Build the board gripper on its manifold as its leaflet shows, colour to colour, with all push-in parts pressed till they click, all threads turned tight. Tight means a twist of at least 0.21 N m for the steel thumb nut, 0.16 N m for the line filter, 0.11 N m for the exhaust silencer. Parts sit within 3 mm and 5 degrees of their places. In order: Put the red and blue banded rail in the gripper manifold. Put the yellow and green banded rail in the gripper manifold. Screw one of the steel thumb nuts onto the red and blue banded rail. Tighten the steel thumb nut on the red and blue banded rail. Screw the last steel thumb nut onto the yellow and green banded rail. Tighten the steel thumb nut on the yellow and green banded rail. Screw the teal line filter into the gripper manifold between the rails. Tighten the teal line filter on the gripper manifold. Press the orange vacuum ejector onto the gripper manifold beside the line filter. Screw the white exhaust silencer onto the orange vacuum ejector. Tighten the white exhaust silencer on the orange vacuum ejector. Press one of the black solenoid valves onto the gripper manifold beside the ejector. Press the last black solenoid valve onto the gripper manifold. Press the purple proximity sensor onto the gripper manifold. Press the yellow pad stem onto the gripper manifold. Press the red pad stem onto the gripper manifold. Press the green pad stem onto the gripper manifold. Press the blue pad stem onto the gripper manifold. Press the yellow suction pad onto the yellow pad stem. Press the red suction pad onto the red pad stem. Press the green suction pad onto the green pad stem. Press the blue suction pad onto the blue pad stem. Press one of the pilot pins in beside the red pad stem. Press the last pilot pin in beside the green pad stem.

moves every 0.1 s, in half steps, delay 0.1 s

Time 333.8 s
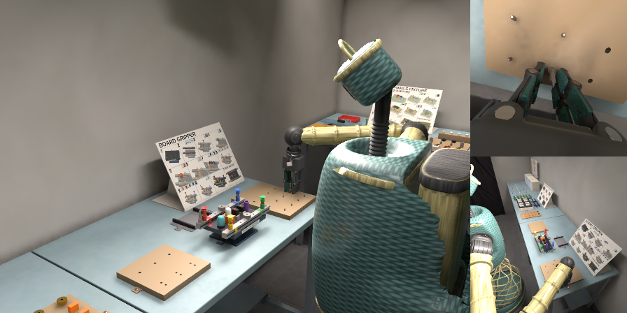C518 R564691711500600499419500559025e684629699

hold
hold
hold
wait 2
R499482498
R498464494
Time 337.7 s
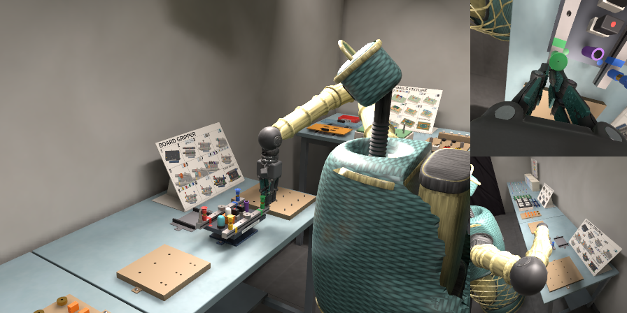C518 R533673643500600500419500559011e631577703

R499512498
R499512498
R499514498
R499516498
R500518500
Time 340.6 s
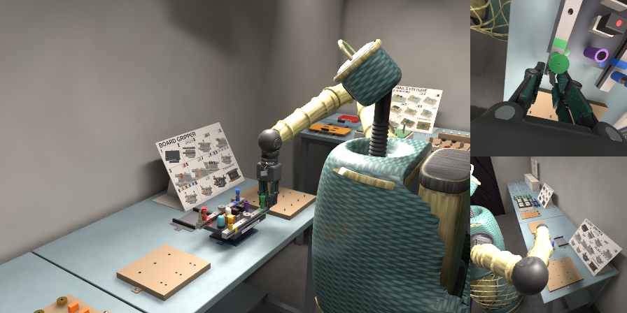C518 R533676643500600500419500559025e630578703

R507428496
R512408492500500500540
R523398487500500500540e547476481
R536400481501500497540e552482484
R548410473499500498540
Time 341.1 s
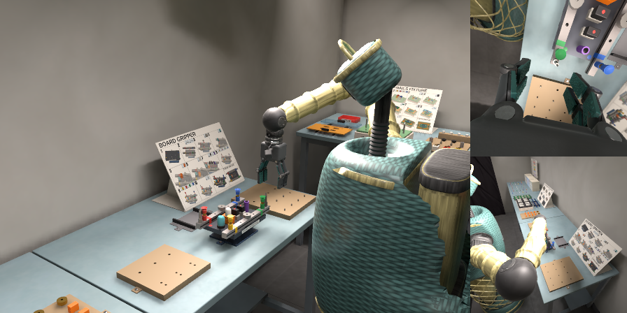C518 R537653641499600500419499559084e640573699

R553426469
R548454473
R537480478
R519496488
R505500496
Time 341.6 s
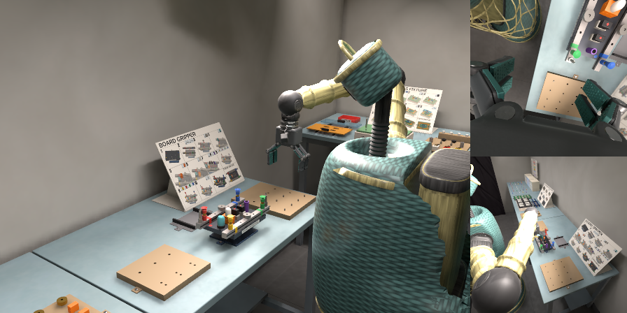C518 R549639634499600500419500559112e653572696

hold
hold
hold
hold
hold
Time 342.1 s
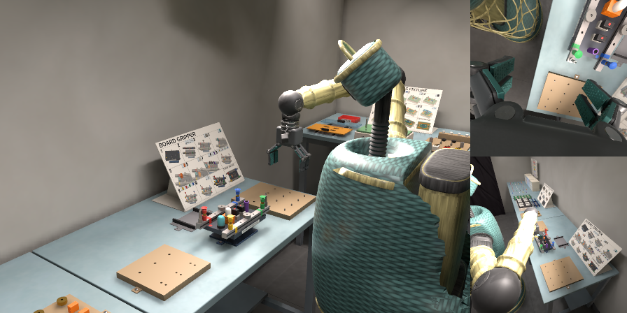C518 R550639634500600499419500559112e653572696

hold
hold
hold
hold
hold
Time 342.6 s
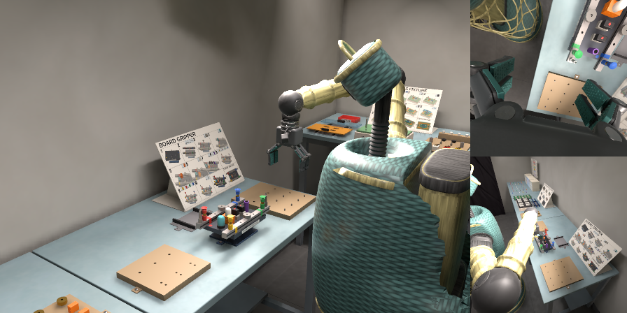C518 R550639634500600499419500559112e653572696

done
